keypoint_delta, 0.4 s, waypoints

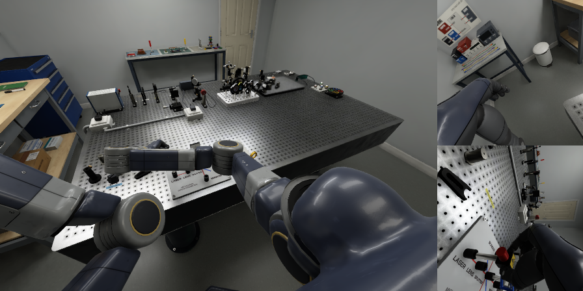R -202 483 446, 59 77 26, -40 -1 92, 13, tips 15 27 124, 15 65 125, 7 45 63, -10 43 56, -22 42 51. L -437 273 77, 2 100 7, 86 -5 50, 96, tips 15 12 123, 21 -106 124, 4 -106 125, -13 -107 122, -28 -104 102. Base. Head -36 42. Camera 606, 0 67 74, 100 0 0

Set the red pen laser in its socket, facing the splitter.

R500502500494501512504501488t501515496i502485495m500499501r500500500l500500500 L500500500500500500500500500 B500500500
